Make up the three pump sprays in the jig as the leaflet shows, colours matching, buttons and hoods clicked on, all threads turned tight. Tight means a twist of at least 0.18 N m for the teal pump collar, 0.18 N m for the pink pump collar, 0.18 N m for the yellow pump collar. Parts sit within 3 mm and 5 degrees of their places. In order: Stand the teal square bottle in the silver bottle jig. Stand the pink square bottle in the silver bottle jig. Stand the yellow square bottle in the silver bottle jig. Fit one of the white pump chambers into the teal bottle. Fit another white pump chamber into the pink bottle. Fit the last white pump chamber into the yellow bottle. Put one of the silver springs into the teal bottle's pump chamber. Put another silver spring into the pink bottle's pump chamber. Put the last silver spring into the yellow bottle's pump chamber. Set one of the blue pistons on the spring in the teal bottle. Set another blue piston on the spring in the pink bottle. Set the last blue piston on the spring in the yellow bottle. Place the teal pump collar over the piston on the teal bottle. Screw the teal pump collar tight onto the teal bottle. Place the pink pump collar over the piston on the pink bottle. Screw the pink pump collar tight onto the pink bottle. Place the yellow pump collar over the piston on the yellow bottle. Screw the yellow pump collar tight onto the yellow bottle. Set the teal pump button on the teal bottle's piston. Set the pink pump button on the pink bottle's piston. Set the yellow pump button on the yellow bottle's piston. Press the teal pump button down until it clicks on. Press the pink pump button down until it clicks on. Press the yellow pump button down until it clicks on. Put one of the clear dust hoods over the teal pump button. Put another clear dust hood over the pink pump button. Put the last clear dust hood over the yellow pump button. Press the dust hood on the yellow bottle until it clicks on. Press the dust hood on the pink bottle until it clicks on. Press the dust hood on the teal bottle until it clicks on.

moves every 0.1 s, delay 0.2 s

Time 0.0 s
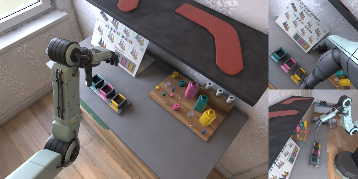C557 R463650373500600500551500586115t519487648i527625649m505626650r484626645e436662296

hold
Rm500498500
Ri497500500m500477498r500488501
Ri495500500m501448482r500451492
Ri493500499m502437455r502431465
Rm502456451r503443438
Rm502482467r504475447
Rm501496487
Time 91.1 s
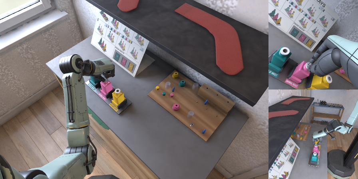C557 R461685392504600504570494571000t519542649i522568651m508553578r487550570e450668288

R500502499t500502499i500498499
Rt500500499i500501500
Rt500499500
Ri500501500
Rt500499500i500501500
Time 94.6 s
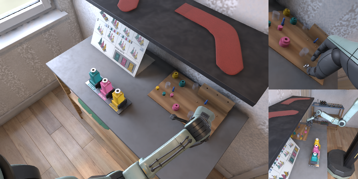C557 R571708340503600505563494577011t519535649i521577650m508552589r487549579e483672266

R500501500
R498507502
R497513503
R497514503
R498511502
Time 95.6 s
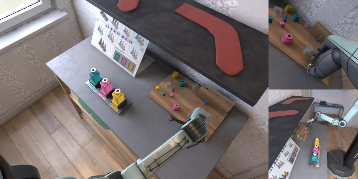C557 R570714341504600505563494577011t519535649i521577650m508552589r487549579e481672265

Rt500506500i500496500
R500499499i500496500
Rt500505500i500495500
R500500500t500505500i501495500
Rt500505500i501495500
Rt500505500i501495500
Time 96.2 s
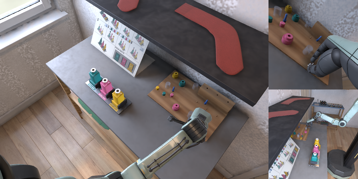C557 R570714341504600505563494577002t520541649i521572650m508552589r487549579e481672265

Rt500503499i500497499
Rt501506497i501494497m500500497r500500497
Rm500500496
R499498500t500508498i501493498m500500496r500500496
R496488501m500500496r500500497
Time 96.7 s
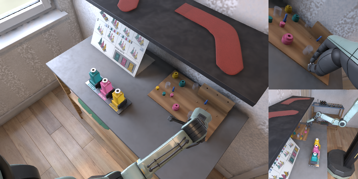C557 R570714341504600505563494577000t520544648i522570650m508552587r487549577e481672265

R489478504m500500496r500500497
R475475509499500498500m500500496r500500497
R461477514497500497500t501507498m500500496r500501497
R454480518496500496500
R452483519496500496500m500501497r500501498
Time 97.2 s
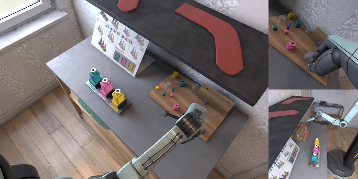C557 R559704345507600503563494577000t519544649i522570650m508553580r487549572e476673265

R452486518497499497500
R452486518497499497500
R452486518496500497500
R452485519497500496500
R451486519497500496500
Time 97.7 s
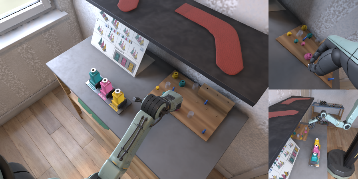C557 R536696353514599497562494578000t520544649i522570650m508554578r487550570e467675264

R451486518496500497500
R452486518496500497500
R452486519497499497500
R452487519497499497500
R451488519496500497500
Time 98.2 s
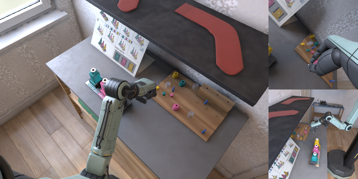C557 R509688363522597491562493578000t520544649i522570650m508554578r487550570e462675269

R451489519496500497500
R452491519497500497500
R459497516498500498500
R468502512
R483502506
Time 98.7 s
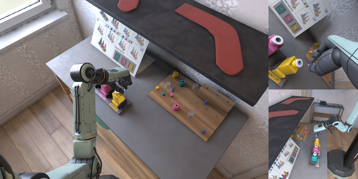C557 R481682374529594485562493578000t520544649i522570650m508554578r487550570e453671282

R495501502
hold
hold
R501502499499500500500
R501504498
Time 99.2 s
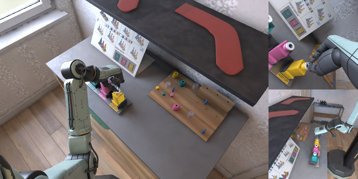C557 R476683376529595485562494578000t520544649i522570650m508554578r487550570e452671283

R501503498499500500500
R501502499
R500501500501500502500
R500501500503500504500
R502501499507500508500
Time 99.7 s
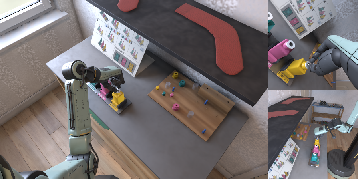C557 R477684375528595484562495578000t520544649i522570650m508554578r487550570e452671283

R504501497510500512500
R505501496511500513500
R505502495510500512500
R504501497507500509500
R502500499504500505500
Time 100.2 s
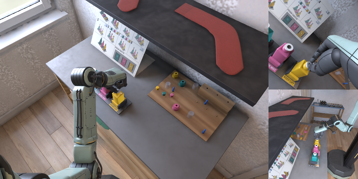C557 R478686375508600500563495578000t520544649i522570650m508554578r487550570e456673274

hold
hold
R500500500500500500500
hold
Rt501505499i501494499r500501499
R500501499t500502500i500498500r500501500
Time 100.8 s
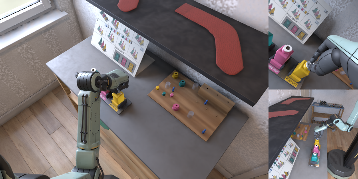C557 R478686374504600504563495578000t520544649i522570650m508554578r487550570e456674272

Rt500499500i500500499r500499500
R500501500i500500499r500499501
Rt500499500i500501500
Rt500499500i500501500
Rt500496500i500503500
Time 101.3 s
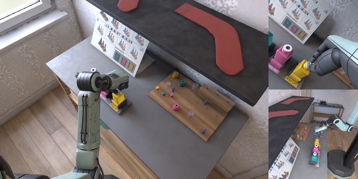C557 R478686374504600504563495578000t520543649i521571650m508554578r487550570e456674272

Rt500492500i499506500m500500502r500499503
R501498500t500492500i499504500m500501505r500499506
R504491501t500493500i499501500m500499508r500499507
R510486502500501500500t500497500i500499500m500500505
R525492506500506500500t500501500r500500503
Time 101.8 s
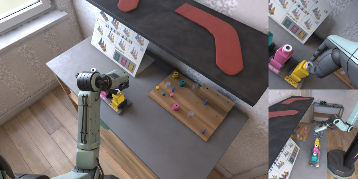C557 R478686374504600504563495578010t519537649i521577650m508554580r487549573e456674272

R539502509501511499500t500503500m500500503r500500502
R548509511501513499500m500500503
R550513512501513499500
R551514512501512499500m500500502
R551515512501512499500
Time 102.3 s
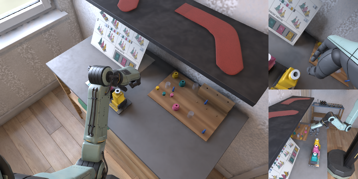C557 R497685379505600504575494566009t519536649i521576650m508553587r487549579e462671280

R551516512501512499500
R550516512501512498500m500499501
R550516512501513498500
R550516512501513498500
R550517512501512498500
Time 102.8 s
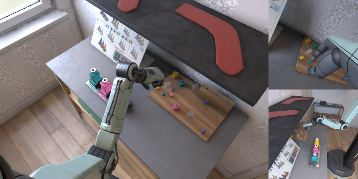C557 R525693385506600503588493548009t519536649i521576650m508553589r487549579e471667290

R548517511501512499500
R541515510501509499500
R532512508501505499500
R518507504
hold
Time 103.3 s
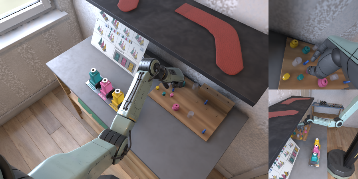C557 R548701391507600502595492530009t519536649i521576650m508552590r487549579e480660299

hold
R499500500500500499500
hold
R500500500
R500501500
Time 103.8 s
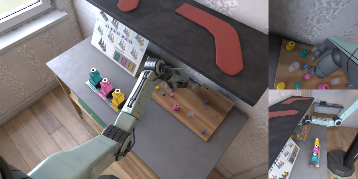C557 R553703392508600502596491528009t519536649i521576650m508552590r487549579e482658301

R499509502
R499517504
R499518503
R500514502
R500507501
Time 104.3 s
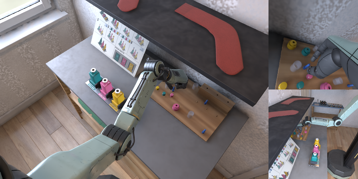C557 R552707393509600502596491528009t519536649i521576650m508552590r487549579e482658301

hold
hold
hold
Rt500502500i500498500
Rt500505500i501495500
R500500499t500505500i501494500
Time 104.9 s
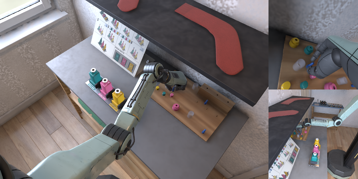C557 R552711393509600502596491528008t519536649i521576650m508552590r487549579e482657302

Rt500505500i501494500
Rt500505500i500495500
Rt500505500i501494500
Rt500501500i500496500
Rt501504498i501495498m500500499r500500499
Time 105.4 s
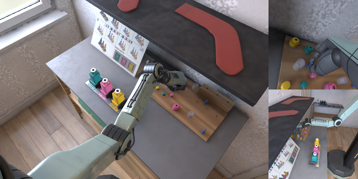C557 R552711393509600502596491528000t520543649i522568651m508552590r487549579e482658302

R499498500t501507497i501493497m500499496r500500496
R495489499i501495497
R489478498500499500500t501509498i501493498m500500496r500500496
R474474498498497499500t501508498m500500496r500500497
R459476499496496498500m500500496r500500497
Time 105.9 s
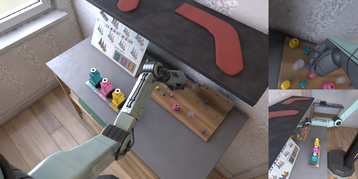C557 R550706393509600503595491529000t520544648i522567650m508552585r487549575e480659301

R451481503496495498500m500500496r500501497
R449485507496494498500
R448487509495494498500m500501497r500501498
R448487510495494498500
R448487510495494498500m500501498r499501498
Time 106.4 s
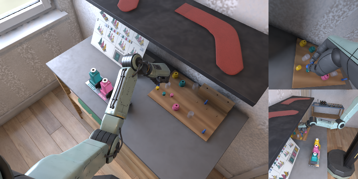C557 R528696394513599498592489537000t519545649i522567651m508552580r487550571e471662299

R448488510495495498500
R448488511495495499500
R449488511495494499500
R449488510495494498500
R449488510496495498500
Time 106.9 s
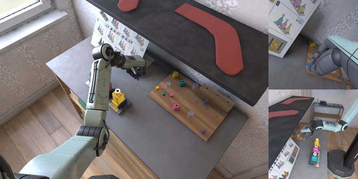C557 R496689400518598490586489549000t519545649i522567651m508553578r486551569e458660304

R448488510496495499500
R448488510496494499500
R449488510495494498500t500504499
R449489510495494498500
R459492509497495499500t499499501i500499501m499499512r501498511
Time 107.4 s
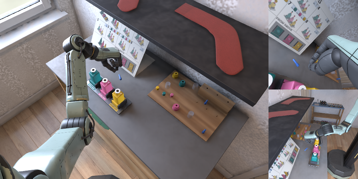C557 R468682405524596484580490559000t520548648i522563650m508553578r486551569e445654311

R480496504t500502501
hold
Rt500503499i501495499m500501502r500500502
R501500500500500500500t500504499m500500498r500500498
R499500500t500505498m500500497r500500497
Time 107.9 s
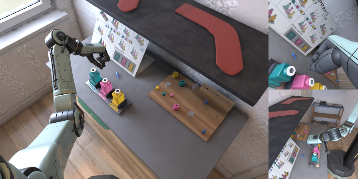C557 R457680407525595483577491563000t519547649i522563651m507552590r487549580e440651314

Rm500500497r500500497
Rt500498500i499505501
Rt499479504i497524504m501500500
Rt499465503i497549501m500500502r500500502
Rt501455500i498550497m500500503r500500503
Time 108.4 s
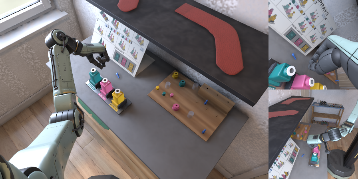C557 R457680407526595483577490563001t519542650i521572652m508552586r487549576e440651314

Rt502463497i500531496r500500503
Rt501474495i501514497
Ri500508498m500500501
Rt499494498
hold
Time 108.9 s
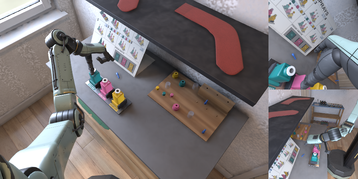C557 R457680407526595483577490563078t520489648i520621650m508552589r487549580e440651314

hold
hold
hold
R509513505502503502500t500508502i500497501
R518528510505507505500t500511502i500493501
R524539513507510507500t500513501i500490501
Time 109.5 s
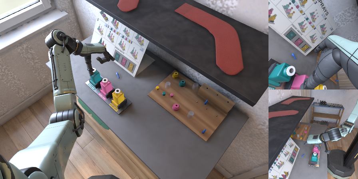C557 R458682408524596483579490561079t519489648i520622649m508552590r487549580e441651315

R525543514509512508500t500511500i500490500
R524545515510513509500t500509499i500491499
R522543515510512509500t500509499i500491499
R519536513509510508500t500508496i500490494
R515528510507508506500t500509490i500490489
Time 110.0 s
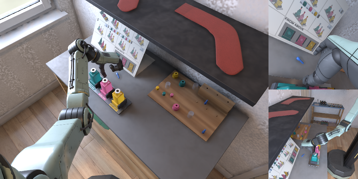C557 R471705416507600495591496541052t519508648i520605650m508552590r487549580e449649317

R508516506t502511484i502491485
R503504502i502492486
Rt502506490i502491492
Rt501507495i501491497
Rt500509498i501490500
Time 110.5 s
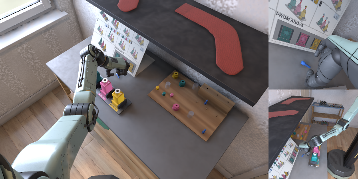C557 R475713420502600500594498534029t522522631i522588631m508552590r487549580e451648319

Rt500509499i501495500
Rt500506500i500495500
Rt500505500i500496500
Rt500496500i500498500
Rt500496500
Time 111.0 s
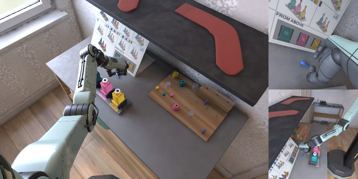C557 R474713420502600500594498534012t522534629i523577631m508552590r487549580e451648319

Rt501500500i500499500
Rt500504500
Rt500505500
Rt500501499i500499499
Rt500502499i500496499m500500497r500500498
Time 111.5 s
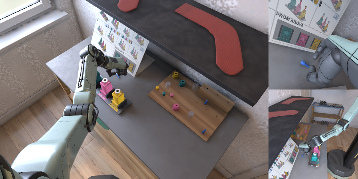C557 R474713420502600500594498534010t522535629i523576631m508552590r487549580e451648319

Rt500501500i500499500m500501500r499500500
Rt500500501m500500501r500500501
Rt500501501i500502501r500500501
Rt500501500i500501500
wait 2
R500507500501501500500
R499514499
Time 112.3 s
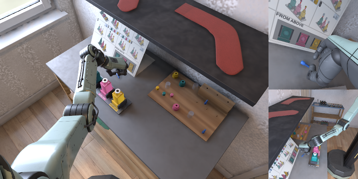C557 R475713420502600500594498534008t522537629i524575630m508552590r487549580e451648319

R499516499
R500515500
R500512500
R500509499
R500505499
